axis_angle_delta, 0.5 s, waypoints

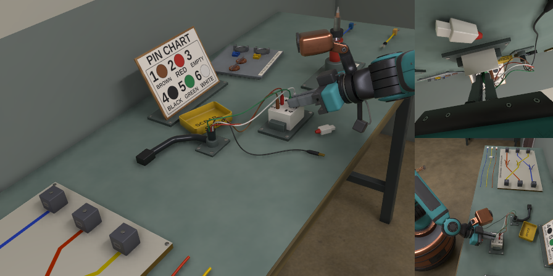R 689 -325 67, 91 4 -42, -3 100 3, 7. Camera 317 500 589, 51 -66 -56, -83 -55 -10

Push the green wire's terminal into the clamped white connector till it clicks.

position: 0.1 0.0 0.0; rotation: 0.52 0.83 -0.20 0.1; gripper: 2.2
